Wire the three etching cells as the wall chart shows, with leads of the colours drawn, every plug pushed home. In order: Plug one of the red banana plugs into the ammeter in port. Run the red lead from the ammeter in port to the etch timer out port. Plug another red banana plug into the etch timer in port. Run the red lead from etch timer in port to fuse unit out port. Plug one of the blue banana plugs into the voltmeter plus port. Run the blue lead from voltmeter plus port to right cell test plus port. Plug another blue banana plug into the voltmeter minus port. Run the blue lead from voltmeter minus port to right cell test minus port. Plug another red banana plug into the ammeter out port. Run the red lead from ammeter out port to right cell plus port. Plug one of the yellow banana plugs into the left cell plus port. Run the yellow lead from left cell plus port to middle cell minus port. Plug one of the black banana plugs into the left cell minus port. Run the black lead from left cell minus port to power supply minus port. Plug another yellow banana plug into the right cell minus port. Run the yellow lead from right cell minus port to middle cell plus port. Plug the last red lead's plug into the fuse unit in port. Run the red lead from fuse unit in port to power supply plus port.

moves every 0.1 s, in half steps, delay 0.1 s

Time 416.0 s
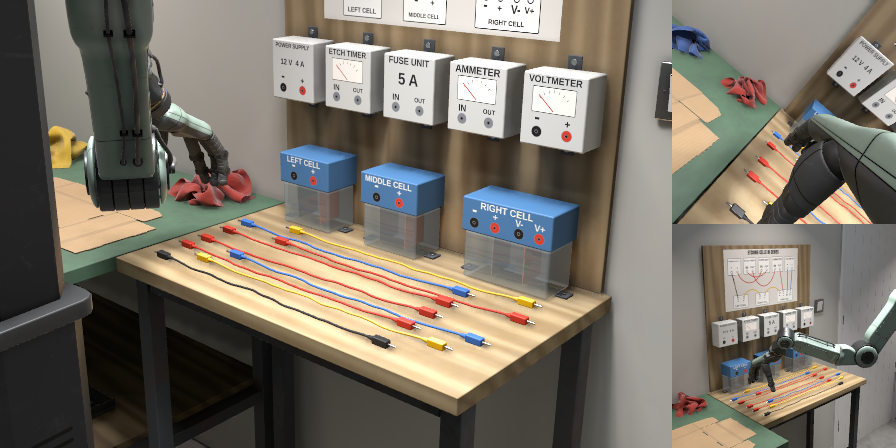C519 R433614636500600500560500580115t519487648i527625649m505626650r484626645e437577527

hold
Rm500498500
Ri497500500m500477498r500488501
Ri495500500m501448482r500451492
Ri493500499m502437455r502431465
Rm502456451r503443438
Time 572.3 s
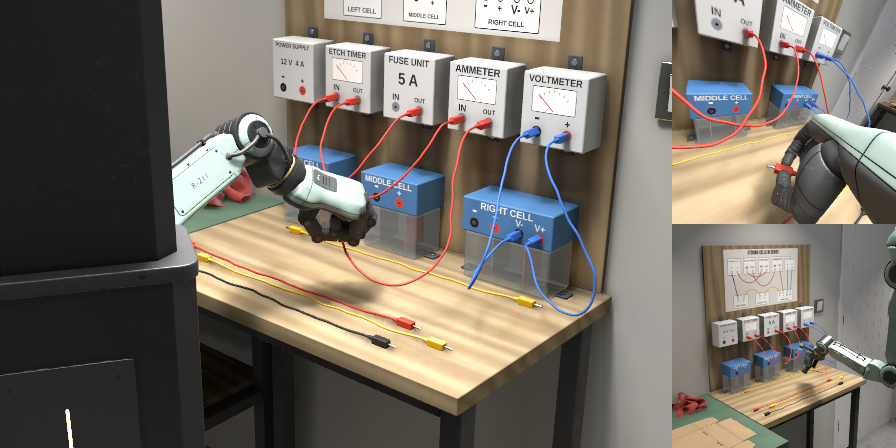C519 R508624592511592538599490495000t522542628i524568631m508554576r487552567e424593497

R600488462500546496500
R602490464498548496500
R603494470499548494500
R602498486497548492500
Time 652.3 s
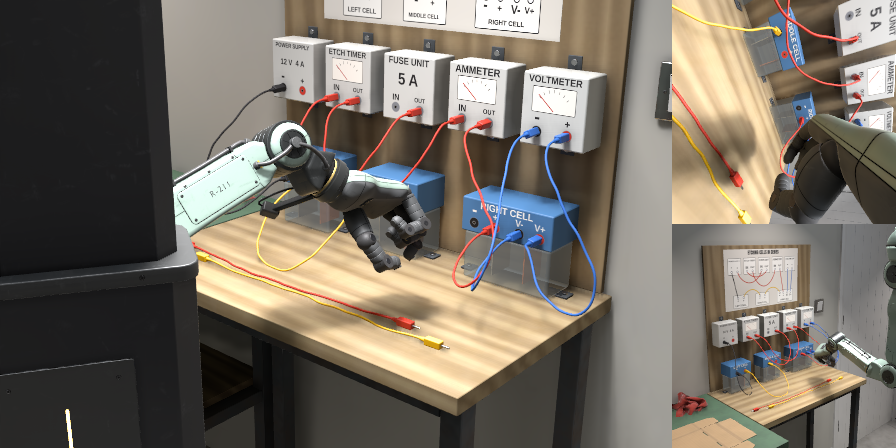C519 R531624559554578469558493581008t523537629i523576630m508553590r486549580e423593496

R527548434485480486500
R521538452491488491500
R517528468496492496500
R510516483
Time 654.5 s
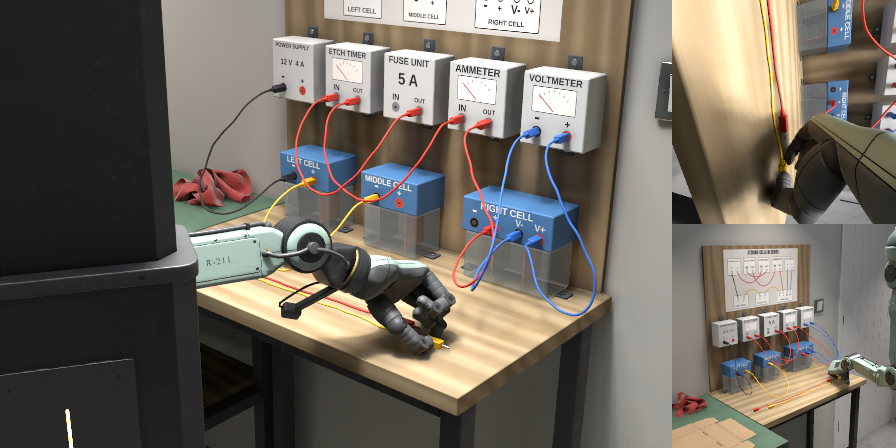C519 R540645543565569469546496589003t522540628i524572630m508553590r486549580e416593493

Rt500503500i501495500
Rt500499500i500499500
Rt501505497i501494497m500500498r500500498
Rt502512494i503488493m500499496r500500496
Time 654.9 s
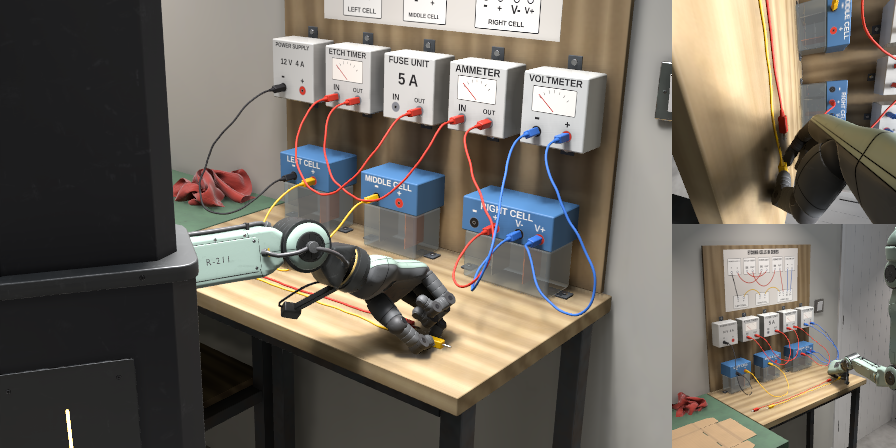C519 R540645543565569469547496588001t522541629i524571631m508553590r486549580e416593493

Rt502517491i503483490
Ri503485492m500500496r500500496
R496506498i500484492m500500496r500500497
R492506495t503516491i496486492m500500496r500500497
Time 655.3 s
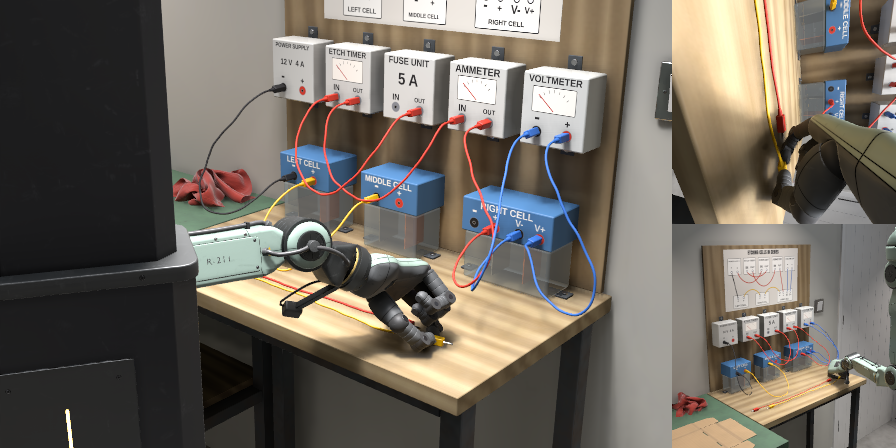C519 R541644543566569469547495588000t522543628i532567629m508552585r486549576e416592493

R496486502496496502500m500500496r500501497
R501452512494490499500t504514493m500500496r500501497
R500436524490480499500t503511495i503488494m500500496r500501497
R496432540488466497500t502507496i502491495m500500497r500501497
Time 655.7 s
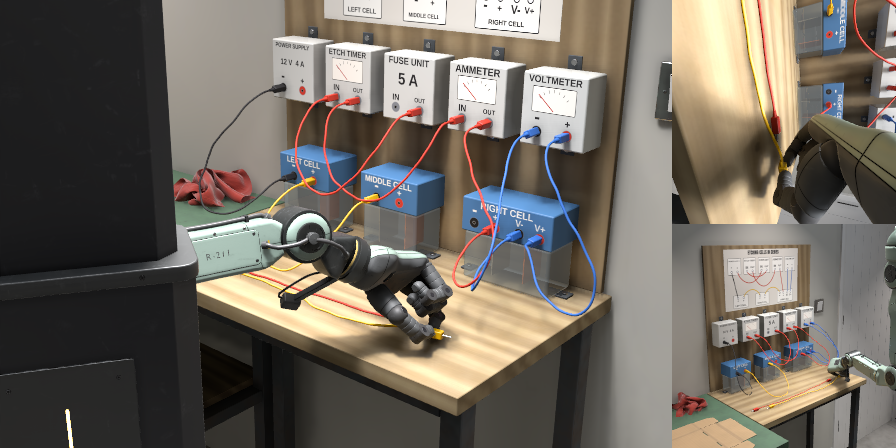C519 R540640544566569470544498590000t521543628i524569630m508552580r486550571e416593492

R497436554484458496500t502510495i502489493m500501497r500501497
R496450560482454496500t502512494i501488492r500501498
R498464560482450496500t502514493i502486491m500502499r500501499
R498476558484450496500t502516492i502485490
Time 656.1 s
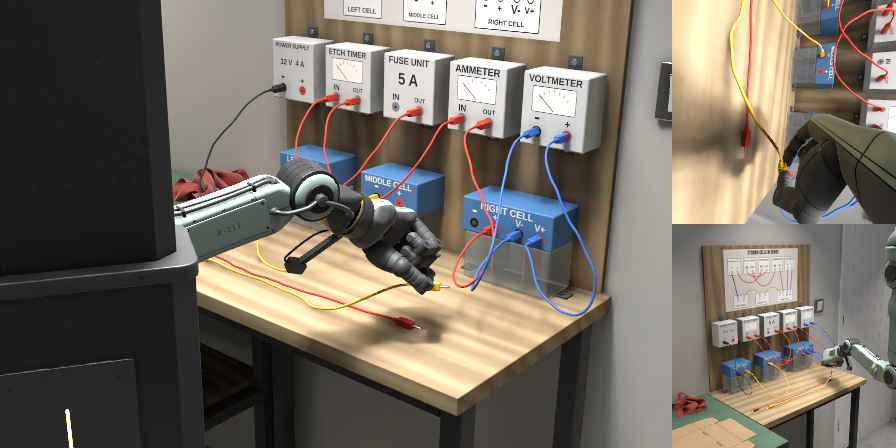C519 R539626555575564483515508598000t521542628i526568630m508553576r486551568e420593494

R498482556484450496500i503484489
R498486556484452496500i503483489
R502488559484452496500
R508492561484450498500
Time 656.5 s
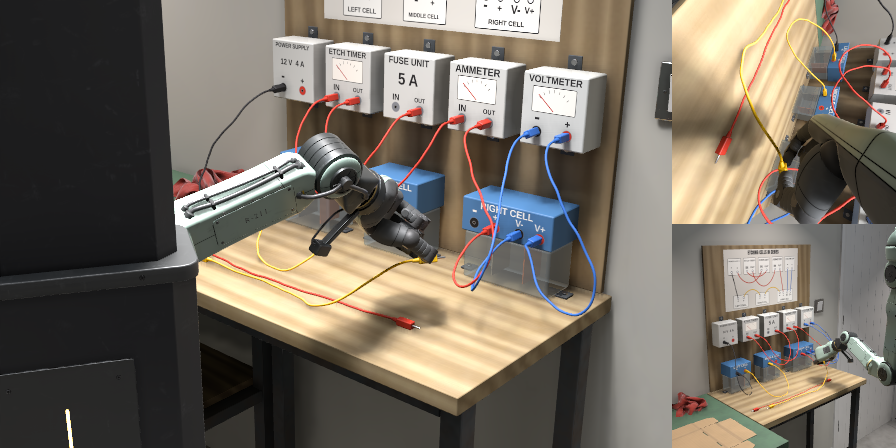C519 R539622569580560504479521596000t520543628i526568630m508554576r486551567e428593499

R518494560482450498500
R530498561484452500500
R538500562486456501500
R542502558490462501500
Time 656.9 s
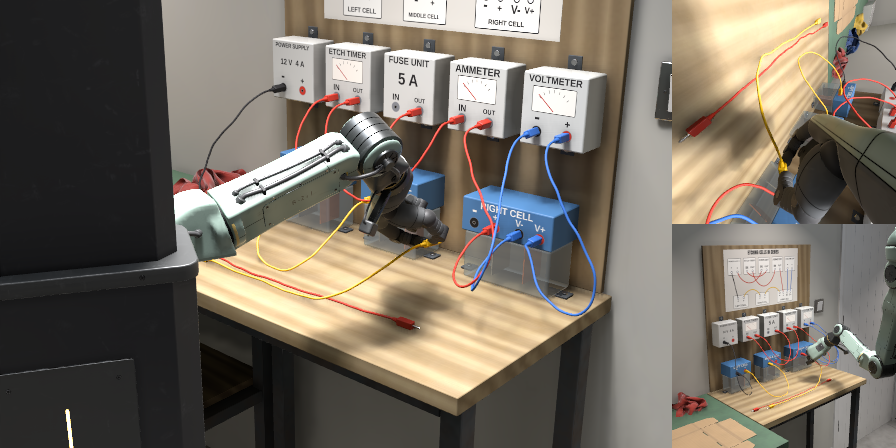C519 R542620583575560526447533578000t520543628i527568630m508554576r486551567e444590508

R541502552492472501500
R534500542496484502500t501516492
R525498531498492502500
R516500520
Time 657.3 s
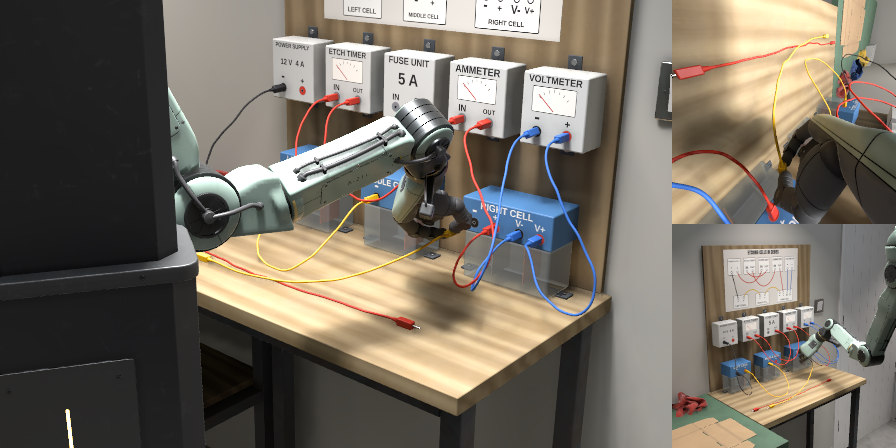C519 R551621596568563538431538562000t520543628i527568630m508554576r486551567e460584517

R511500511t502514493i501485490
Rt501510496i500489493m500500499r500501499
Rt501506498i499493496
hold
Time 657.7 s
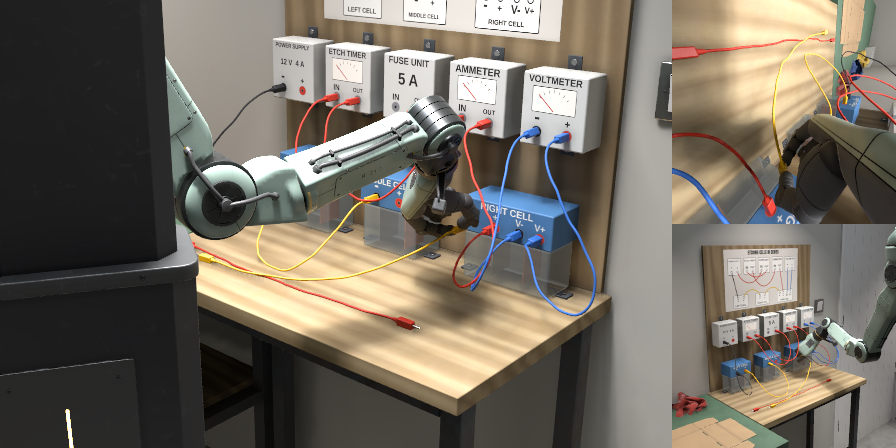C519 R554621599568563538430538561000t519543628i527568630m508554576r486552567e464582519

Ri502492495
Rt502506497m500500501
hold
hold
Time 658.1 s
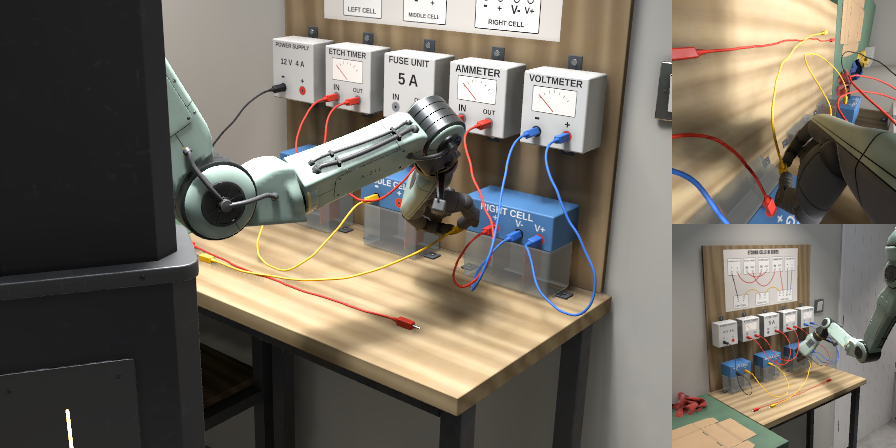C519 R554621599568563538430538561000t518542628i525568630m508554575r486552566e464582519

hold
R500500502
R502500504
R504500504500502498500
R504500504
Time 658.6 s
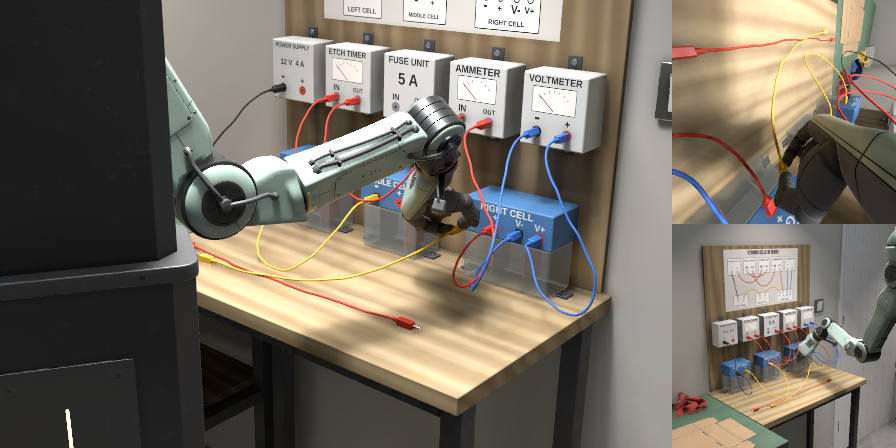C519 R554621599568563538430538561000t519542628i525568630m508554576r486552566e464582520

R504500504502500500500
R505498507502500500500
R505500507
R505500507
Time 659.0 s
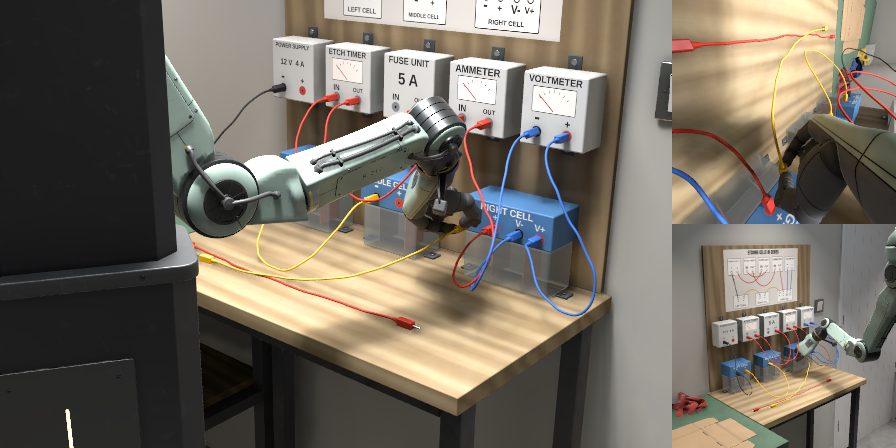C519 R555621600568562538431537562000t519542628i525568630m508554576r486552566e465581520

R505498507
R505498507
R504500504
R504500504
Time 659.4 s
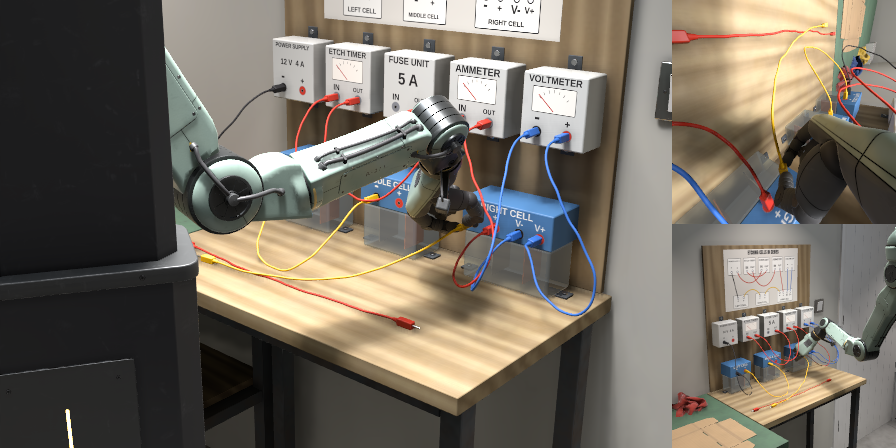C519 R556621602568562538431538562000t519542628i525568630m508554576r486552566e466580521

R505500507
R505498507t502507497r500499501
R505498507t501509496i501490494
Rt501511495i502488493
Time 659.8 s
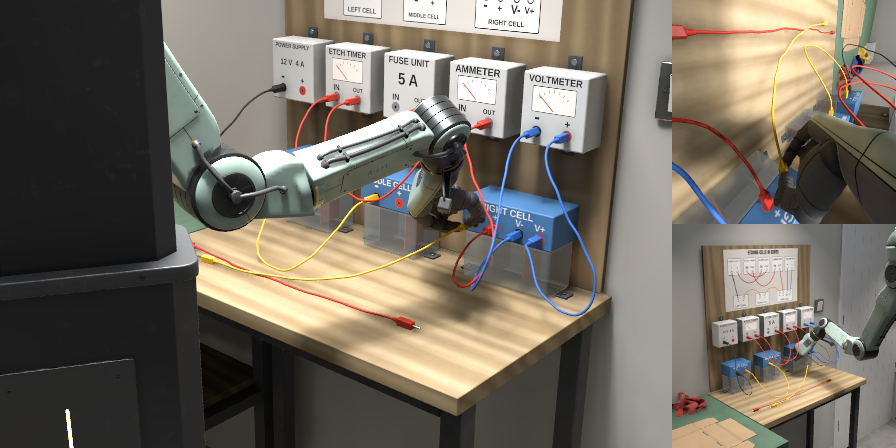C519 R557621603568562538431538562000t519542628i525568630m508554576r486552567e467580522

Rt501513494i503486491
Rt502515493i503485490
R504500502t502516492i503483489
hold
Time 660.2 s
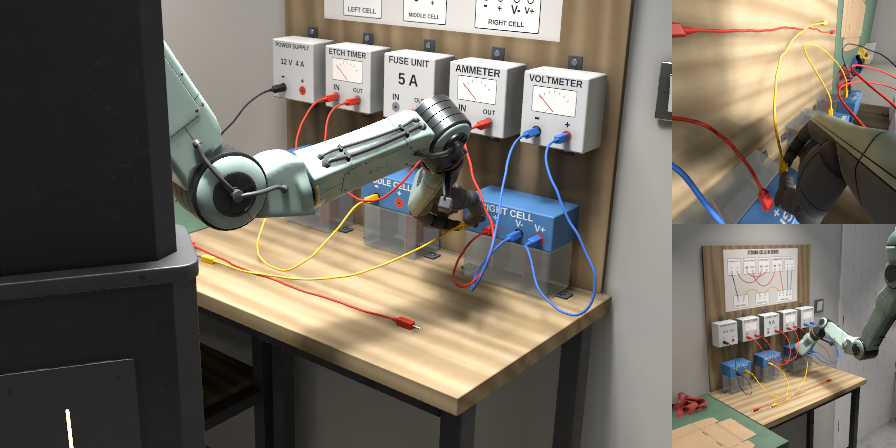C519 R557621603568562538431537562000t518542628i525568630m508554576r486551567e467580522

Rt503522489i504479485
R506500505t504525486i505476482
R508500505500498500500t504526485i505475481
R509500507i505474481
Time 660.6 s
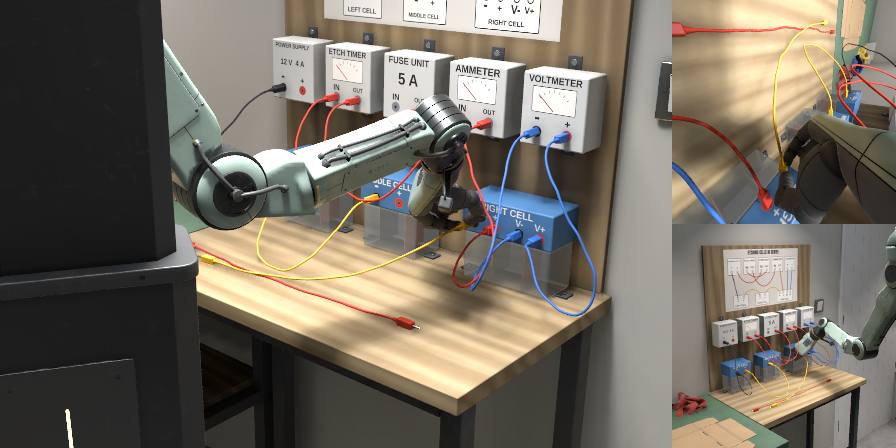C519 R557621603568562538431537562000t518542628i525568630m508554576r486551567e467579522

R509500509502498498500
R511500511502496498500t504526485i505474480
R511500511
R513500513500496498500
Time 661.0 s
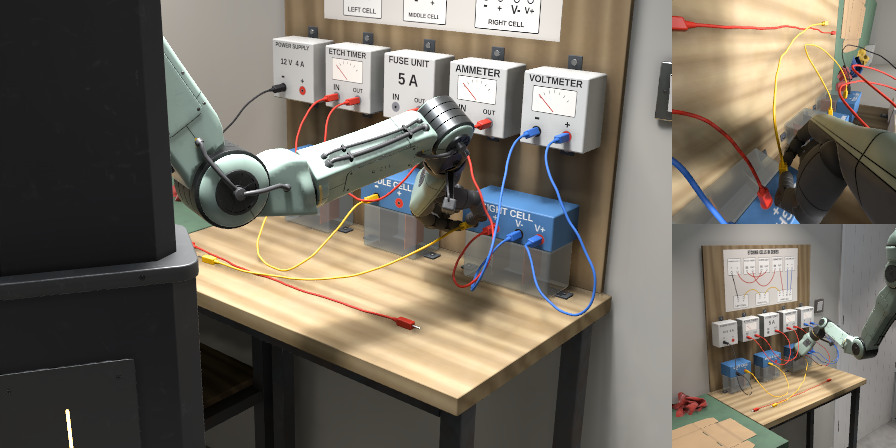C519 R558621604568561540430537561000t519542628i525568630m508554576r486551567e468579522

R515502516502496498500
R518500518502496498500
R518500518t508528483i504476483
R513500513500498498500
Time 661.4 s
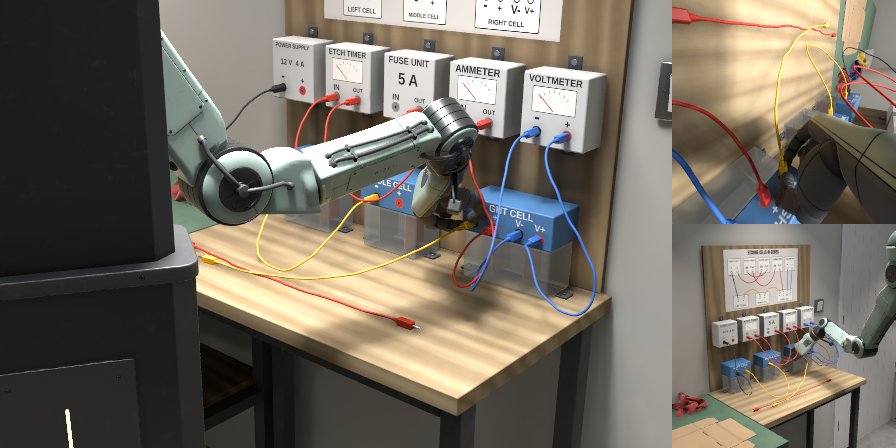C519 R559621605567560543429537559000t517543628i526568630m508554576r486551567e470578523

hold
hold
hold
hold
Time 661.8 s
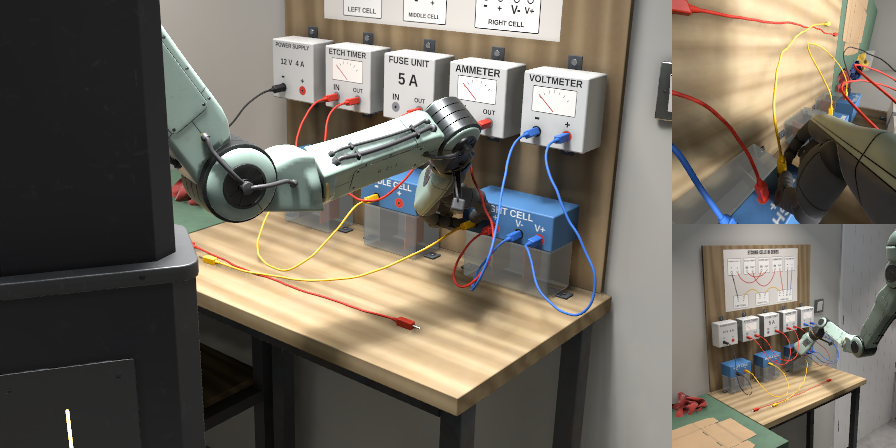C519 R560621606567560543429538559000t519543628i525568630m508554576r486551567e470577524

hold
hold
hold
hold
hold
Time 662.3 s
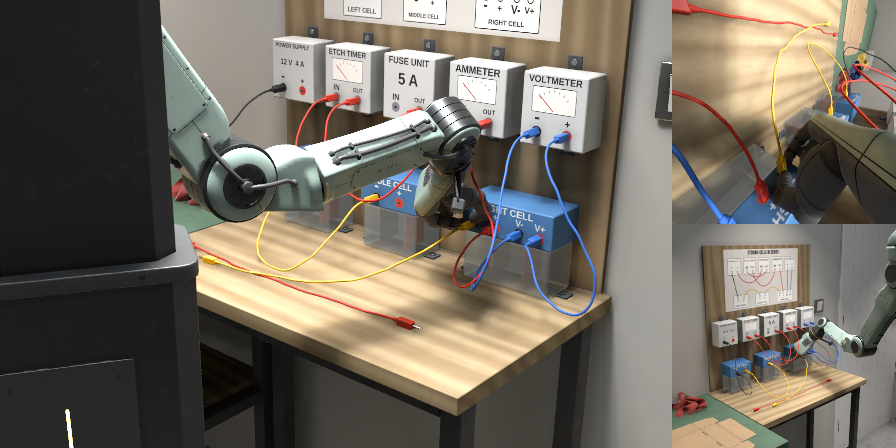C519 R560621606567560543428538559000t520543628i525568630m508554576r486551567e470577524

Rt505526484i505476484
R504502504t502513493i502487493
R500500502t500500499i500499500
R496500498496502502500t500499500i500501500
R493502493491506507500
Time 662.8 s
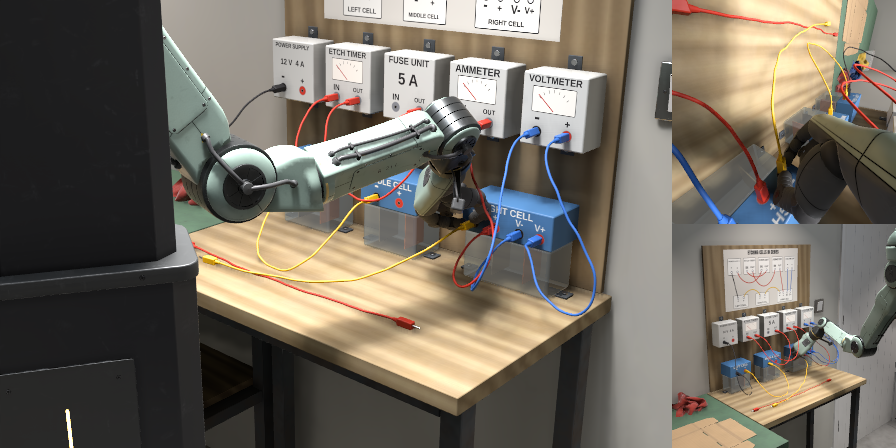C519 R559621606567560543429538559000t520542628i526568630m508554576r486551567e470578523

R489502487487510513500t500499500i500501500
R484504480482512516500i500502500
R482506480478514518500t501496500i500506500m500500501r500499501
R484504482478514518500t502495500i499505500m500499506r500498506
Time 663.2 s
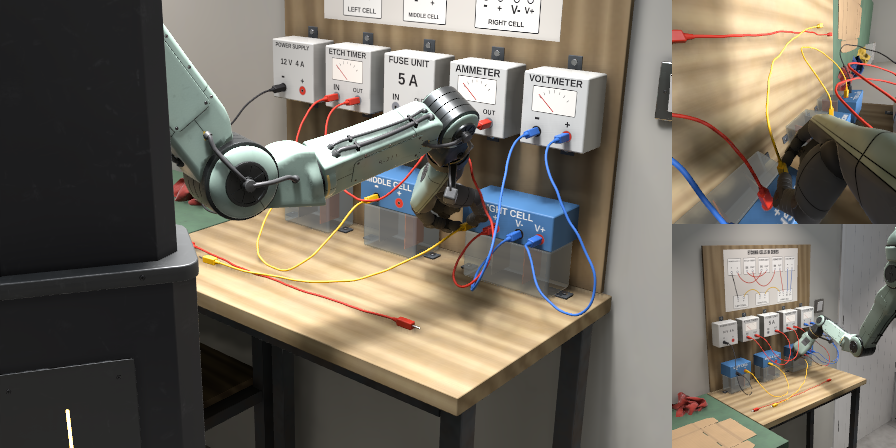C519 R558621603565567535429538560003t520540629i525570630m508554576r486551567e470577525

R489502485484510515500t503496500m500498509r500499506
R495502489489506509500t501500500m500498509r500499507
R496502496493504505500m500500507r500499506
Rr500499505
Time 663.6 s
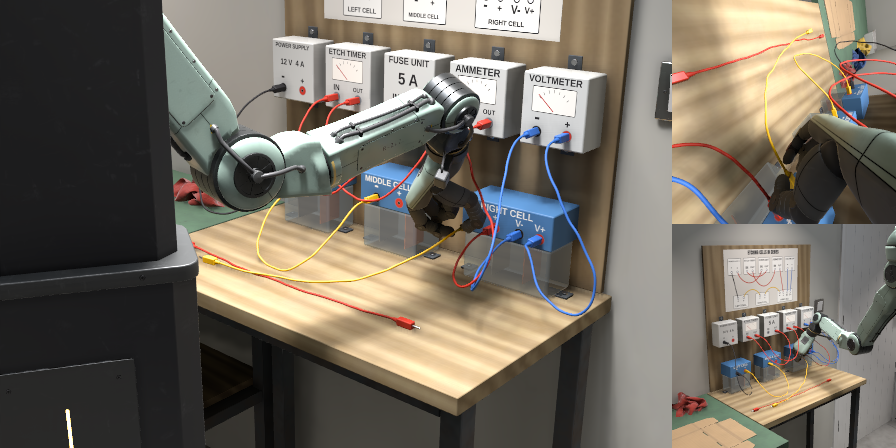C519 R554623599559579519430538561009t522536629i524575630m508552585r486550574e472575527

Rt500501500m500500503
hold
Ri500498500r500500501
Rt500504500i500495500
hold
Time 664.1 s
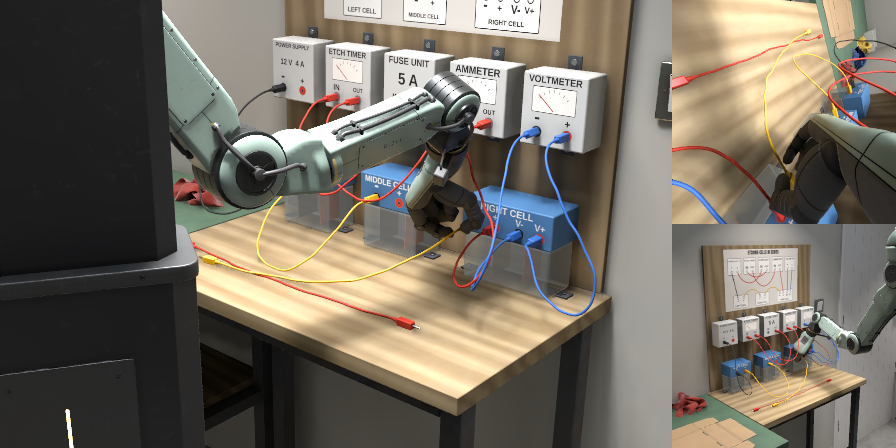C519 R554623599558579517430538561007t522537629i524575630m508552590r486549579e473575528

Rt500504500i500495500
Rt500503500i500495500
Ri500495500
Rt500503500i500495500
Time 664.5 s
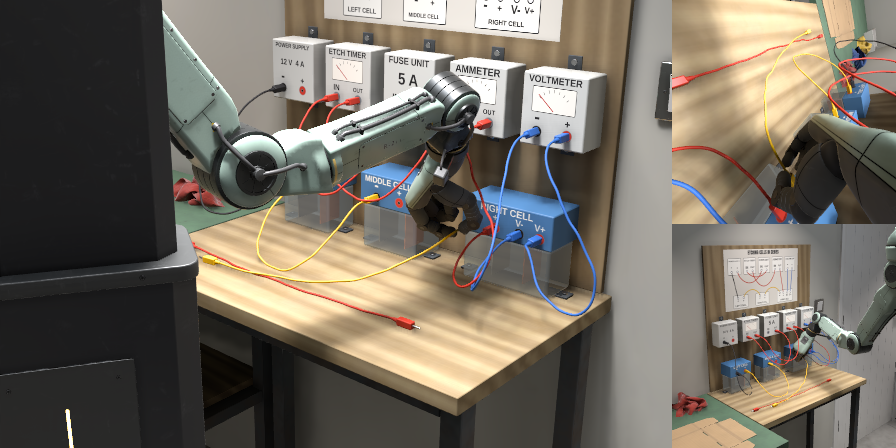C519 R554623599558579517430538561000t522542629i524568631m508552590r486549580e473575528

Rt500504500i500496500
Rt500504500i501495499
R504500502t500499500i501495499
R507500507t501505497i501495497
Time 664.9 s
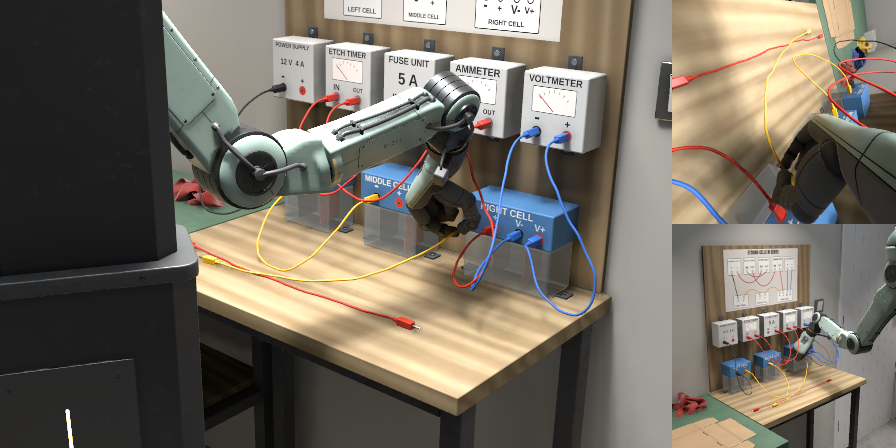C519 R554623599558579517430538561000t522544629i525564631m508552590r486549580e473575528

R509500511t502517491i503486490m500500497r500500497
R511498513t504526484i505478483m500499496r500500496
R515498516502500498500t504528482i506476482m500500496
R518498518m500500496r500500497
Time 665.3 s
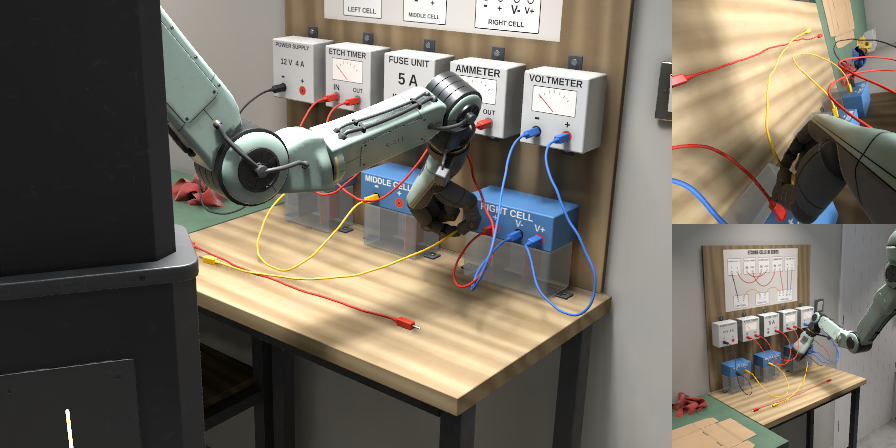C519 R555623599558580517430538561000t523546627i526562629m508552587r486549577e474574529

R520498520t503526484i505477484m500500496r500500497
R522498522t503524485m500500496r500500497
Rt503522488i504482488m500500496r500501497
Rt502520490i503484490m500500496r500501497
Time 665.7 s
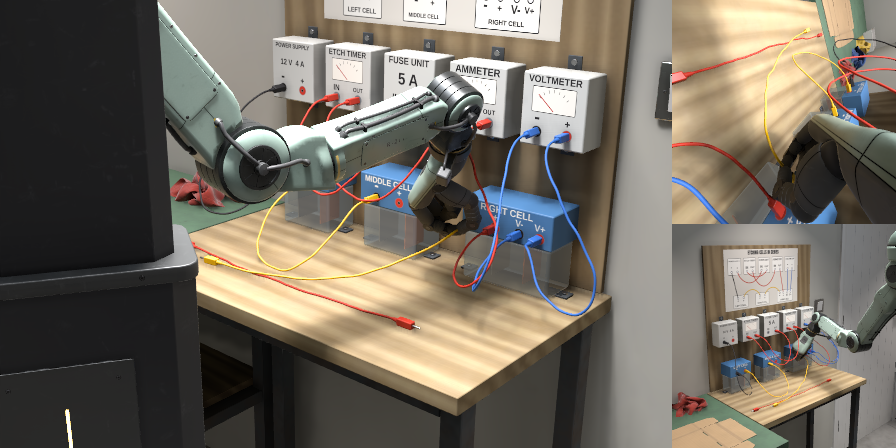C519 R555623600558579518430537561000t523547626i526559628m508552582r486549573e475573529

Rt502517491i503486491m500501498r500501497
Rt501515493i502488493r500501498
Rt501513494i502490495r500501500
R515498516t501508497i501496498m500500503r500500503
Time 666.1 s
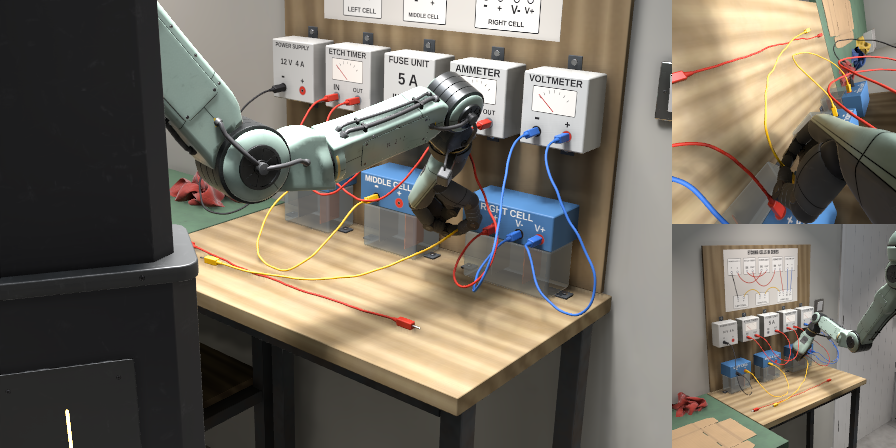C519 R555623600558579518430537561000t523547627i526559627m508553578r486550569e474573529

R507498507t500498500i499508501m499500507r500499506
R502500502500500500500t500491502i498516503m499500507r500499507
R496500498t500489502i497515502m500500507r500499506
R483492486500502502500t500491502i498510502m500500505r500499504
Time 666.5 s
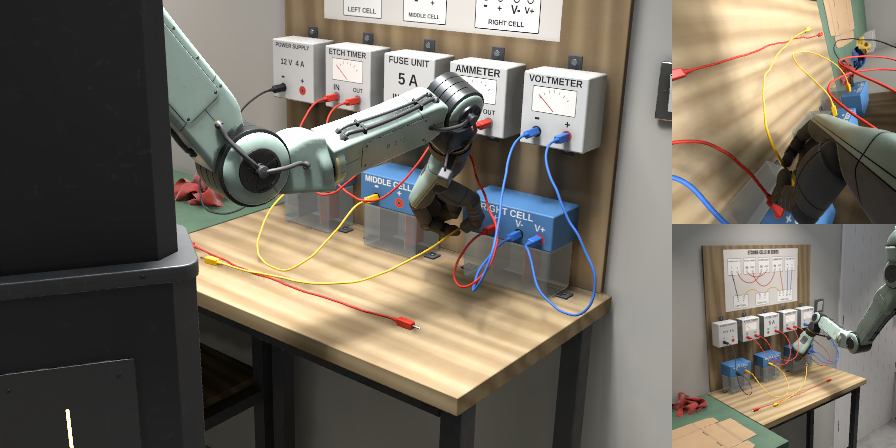C519 R556623600559579519430537561002t523541628i525571630m508553586r486549576e474574528

R472484477502504502500t500497500i499503500
R461486466504510504500
R452496455503518506500i500499500
R445506448507526511500
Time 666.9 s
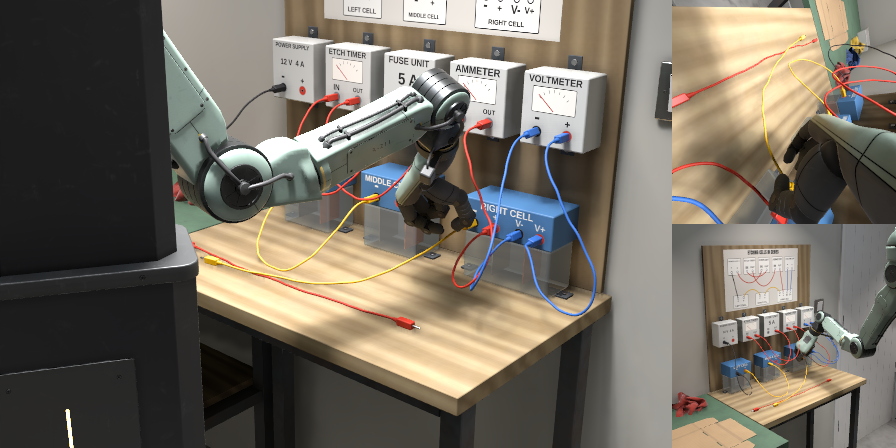C519 R550620595558580518432535564010t523536628i523577630m508553590r486548579e469578525

R437514446511534515500
R426518456510540521500
R416520472509544527500
R412516499511546531500
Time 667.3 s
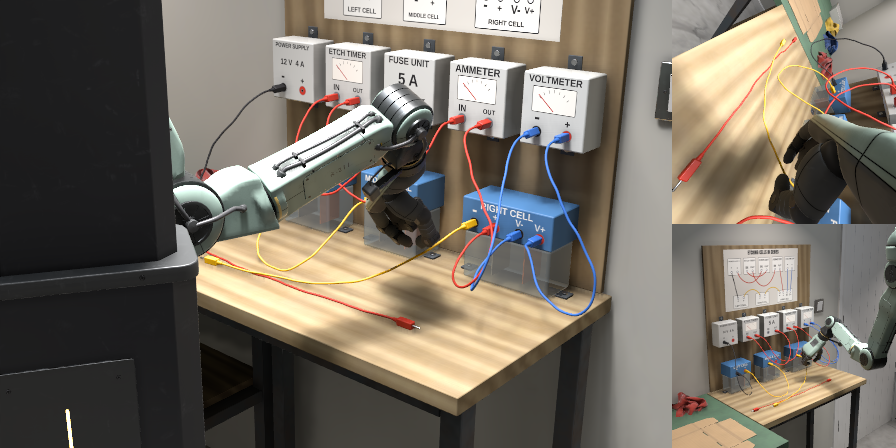C519 R536623584552585510447523581009t522536628i524577631m508553590r486548579e454586514

R411510525511544533500
R412508539511542535500
R411510545511542535500
R415510546513542535500
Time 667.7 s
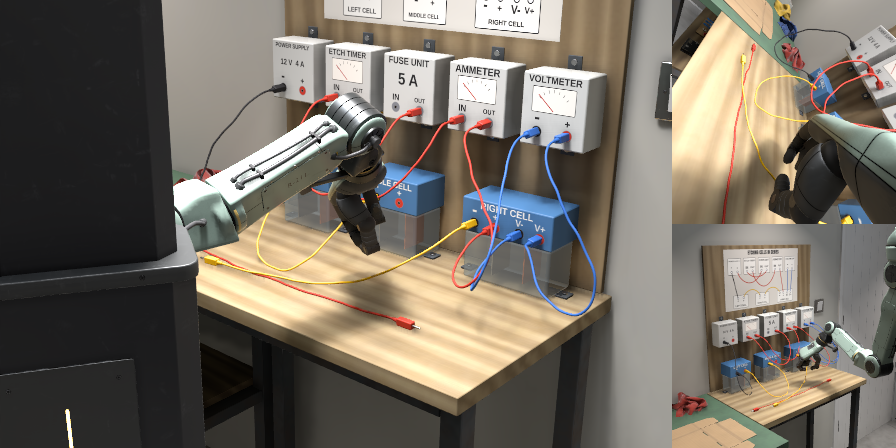C519 R513626589528596502478504597009t523536628i524576631m508553590r486548579e442590510

R421510544514542538500
R423514545514542538500
R421516544515542536500
R415518546517542536500
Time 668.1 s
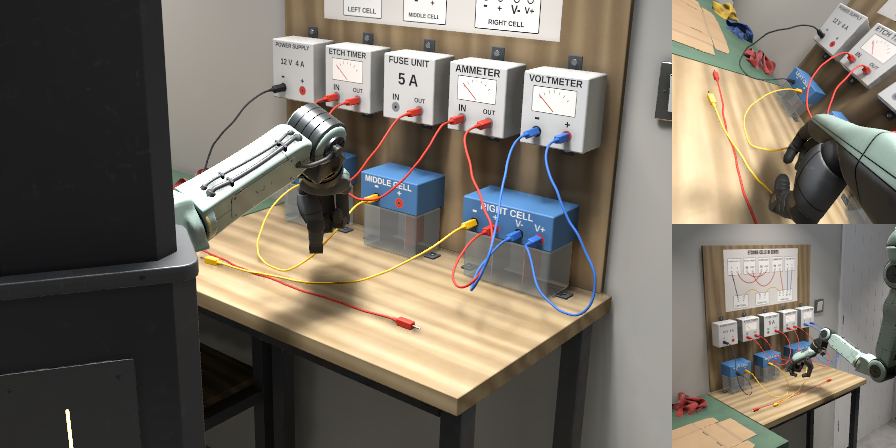C519 R494629599502600506511493599009t523536628i524576631m508553590r486548579e435592507

R409518547517540534500
R405520547517538530500
R407522545515534528500
R416522538512528521500
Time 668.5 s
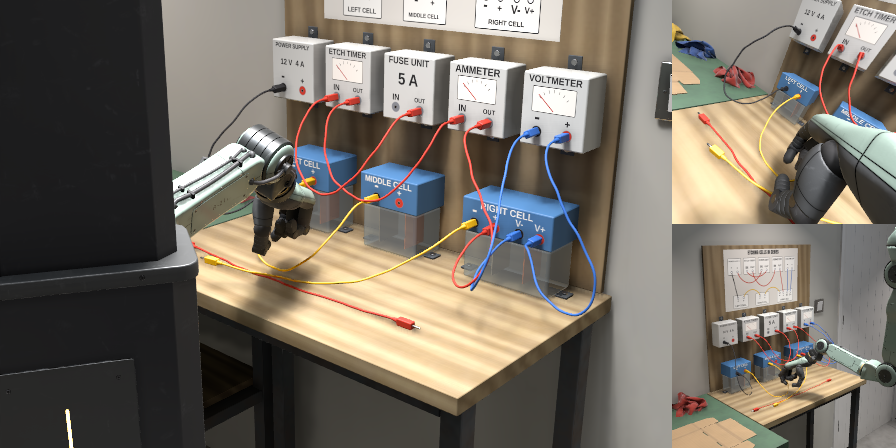C519 R472634610482596520542489590009t523536628i524576631m508553590r486548579e426593500

R431520531511520515500
R447516525507512511500
R462514516503506506500
R479508508
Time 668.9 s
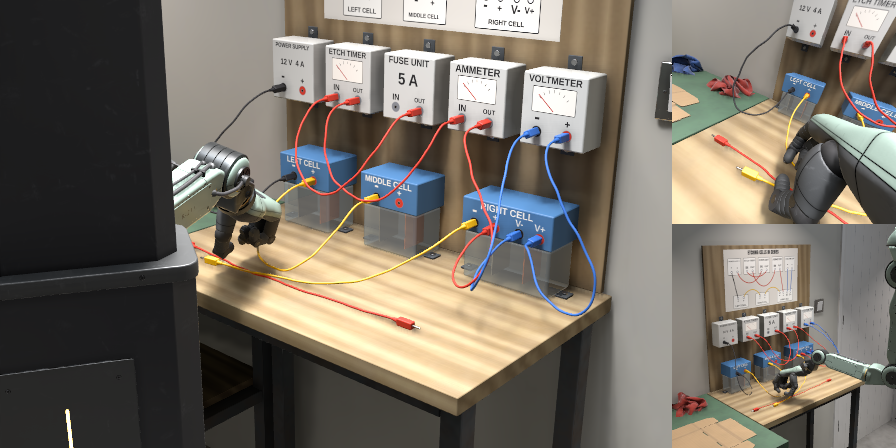C519 R458637617475592529555489583009t523536628i524576631m508553590r486548579e423593495

hold
hold
hold
R483508510
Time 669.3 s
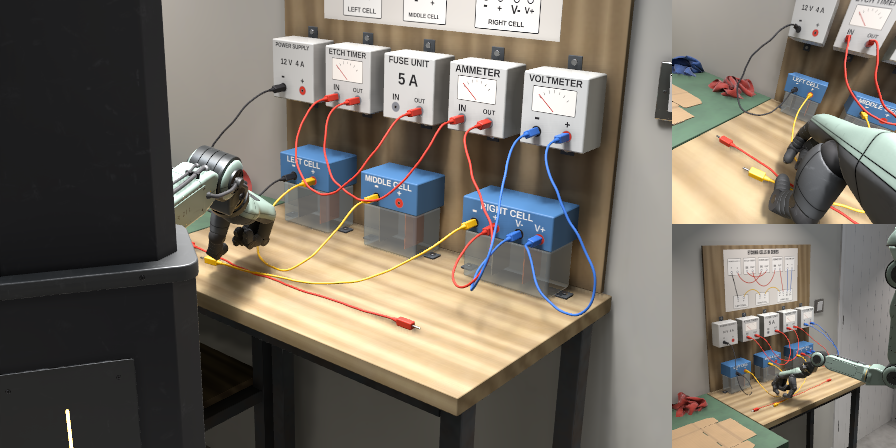C519 R456638617475592529555489583009t523536628i524576631m508553590r486548579e423593495

R464518523500502502500
R459528524
R468534521
R483534510
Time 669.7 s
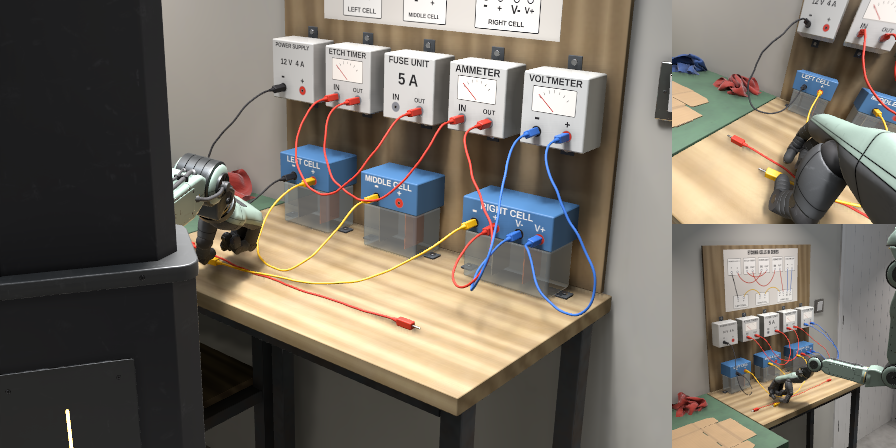C519 R449643622474592529556490582009t523536628i524576631m508553590r486548579e423593496

R496526502
R498514498
hold
R500506500t499500502
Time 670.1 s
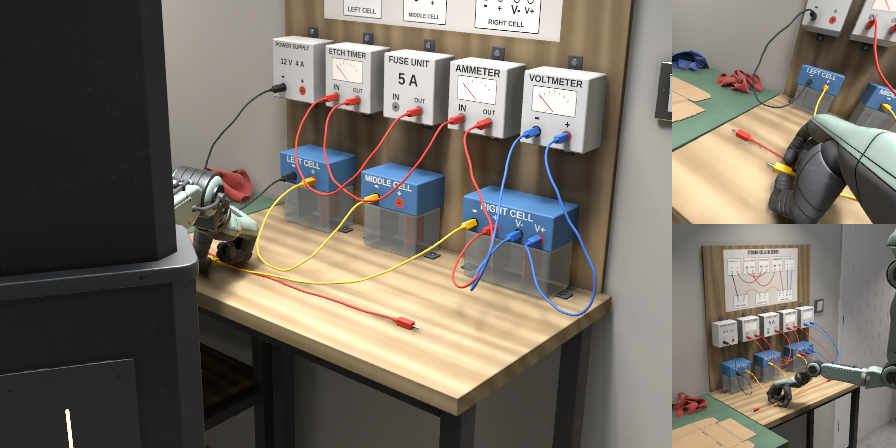C519 R448647622474592530556489582008t523537627i524576631m508553590r486548579e424593497

hold
Ri500498500
Rt499503501i500495500
Ri501495500
Ri501495500
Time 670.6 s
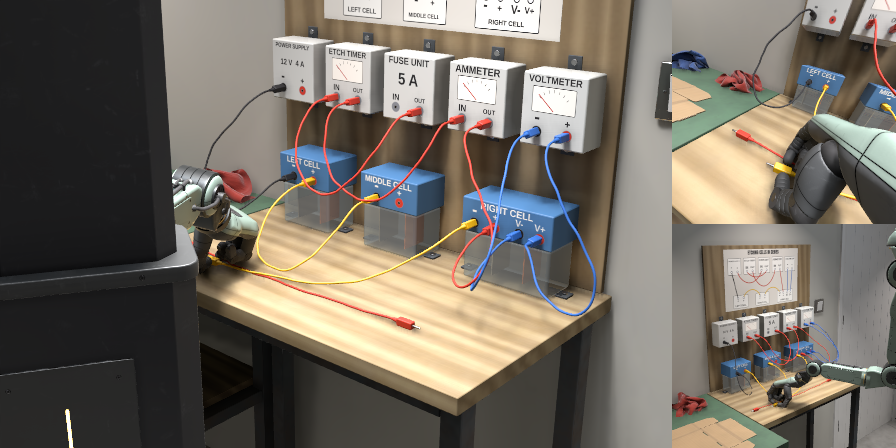C519 R448647622474592529556490582005t523539628i524573631m508553590r486548579e424593497

Rt499502501i501495500
Ri500495500
Rt499499501i500499500
Rt500504498i501494496m500500498r500500499
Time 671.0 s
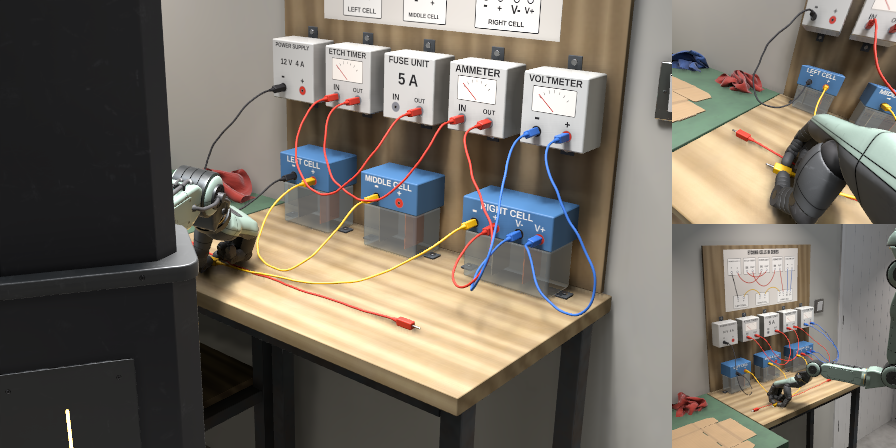C519 R448647622474592530556489582001t523540628i524569631m508553590r486548579e424593497

Rt500511494i502488492m500500496r500500496
Rt501516492i503484490
R500504500i503485491m500500496r500500496
R500498500t501517492i503484491m500500496r500500497
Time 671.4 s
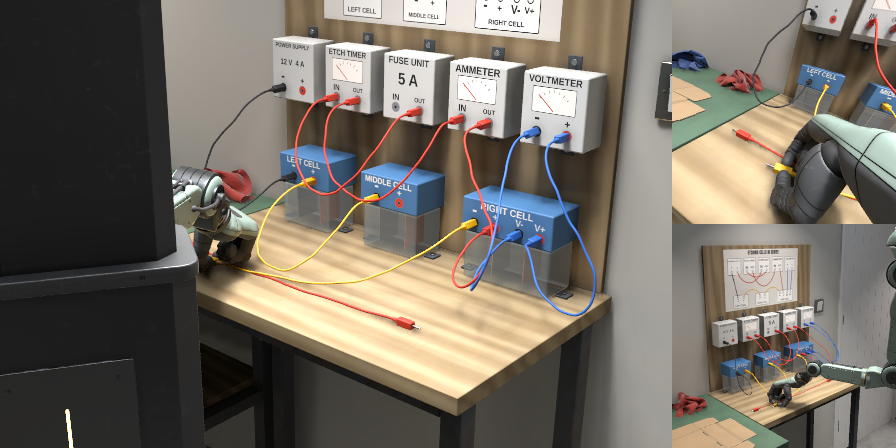C519 R448647622474592529556489582000t523541627i525567630m508553586r486548576e424593497

R502488500m500500496r500500497
R512464497500506504500t502515493i502485491m500500496r500501497
R527444491499514510500t502510496i501489494m500500496r500501497
R550438485496528518500t501507497i501492496m500500496r500501497
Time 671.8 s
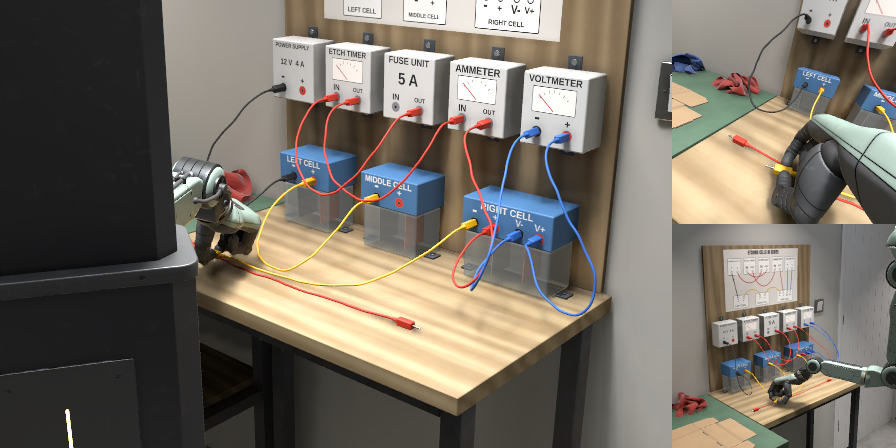C519 R450642622473591530559491580000t522541628i524567631m508553580r486549571e424593496

R568444481495538526500t502509496i502491495m500500497r500501497
R576456479495542528500t502511495i502489494m500501497
R577468477495544528500t502513494i502487493r500502498
R571480477495546528500t502514493i502486492
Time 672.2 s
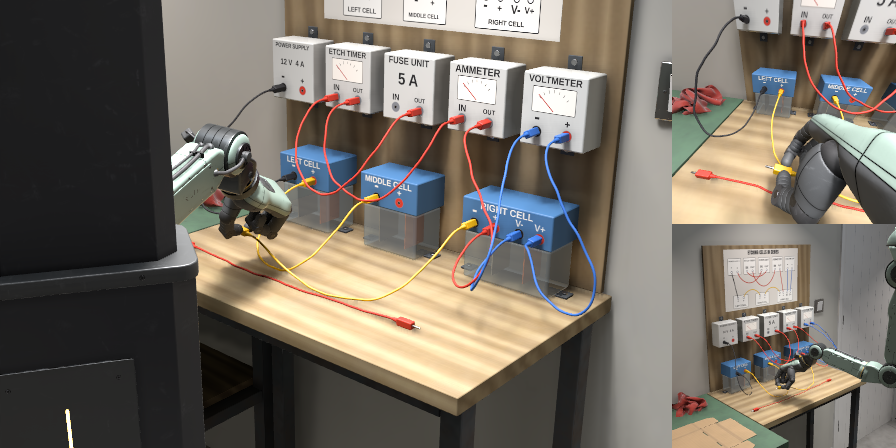C519 R464630618465586536580506560000t522541628i525567631m508553576r486550568e424593498

R567490474493546527500t503516492i504484490
R567496472493544525500t503517491
R567500472495544526500
R569500473493546525500
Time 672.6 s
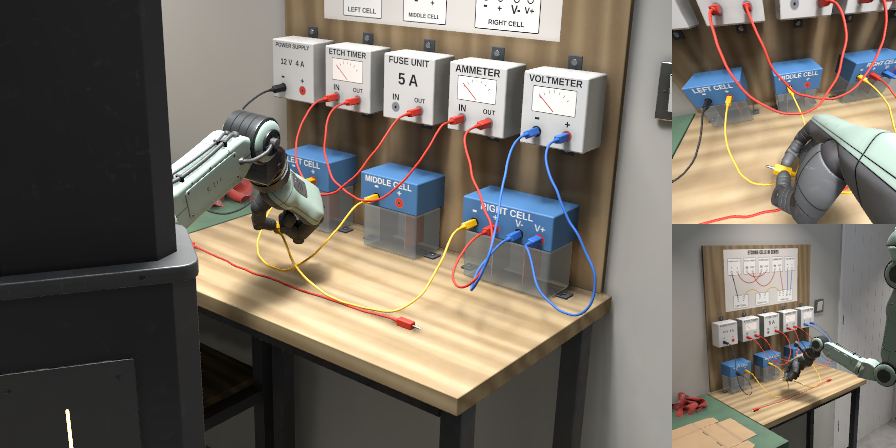C519 R479628612462580546592526530000t522541628i524567631m508554575r486552567e427593502

R569498473493546525500
R569496475493546525500
R568496479493544525500
R564498486494544523500
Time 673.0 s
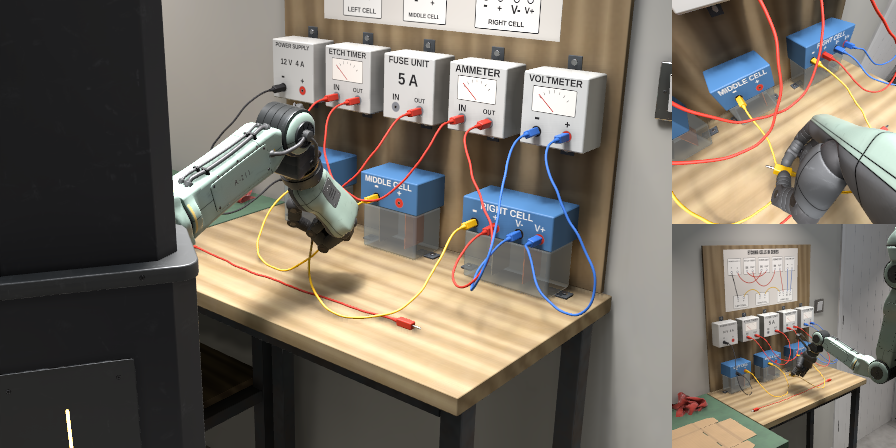C519 R494627607464574556589546496000t522541628i524567631m508554575r486552567e432592507

R559498498494546523500
R551496513494546521500
R546494525494542520500
R539490532494538518500
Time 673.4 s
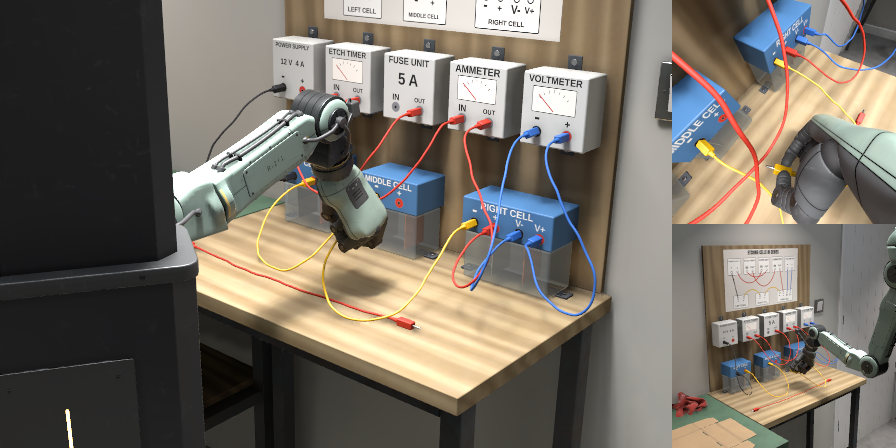C519 R506626607471571564575559469000t522541628i524567631m508554575r486552567e441590515

R536488538494532516500
R536486542495528514500
R538486544495522510500t502518491i504482489
R534488542497514506500
